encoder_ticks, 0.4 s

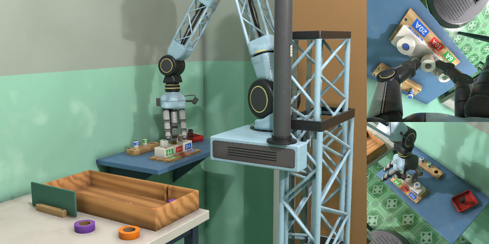R joints 24 15 25 135 -6 34 -125, 486 4 80, -4 5 -100, -65 75 6, 31, tips 0 -28 176, 30 124 157, 0 27 178, -30 124 157. Torso joints 462. Base. Camera -644 1536 444, 57 -81 -16, -82 -57 -2
2322,2216,2334,3584,1974,2432,625,31,0,-28,176,30,124,157,0,27,178,-30,124,157,462,0,0,2048

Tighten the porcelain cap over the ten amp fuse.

2318,2216,2330,3585,1978,2431,645,13,0,-15,172,30,116,164,0,7,171,-30,117,163,462,0,0,2048
